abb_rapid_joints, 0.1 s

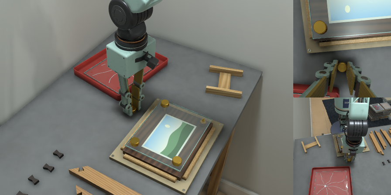R joints 12 55 89 0 37 1, 883 -187 27, 0 0 -100, 23 97 0, 25. Torso joints 168. Camera 456 507 808, 35 -65 -68, -87 -49 2
MoveAbsJ [12.4,54.7,88.5,-0.1,36.9,0.8], vmax, fine, tool0;
g_MoveTo 24.5;
Set_torso [167.8];

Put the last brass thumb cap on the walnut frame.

MoveAbsJ [12.4,54.3,88.5,-0.1,37.2,-3.6], vmax, fine, tool0;
g_MoveTo 0.5;
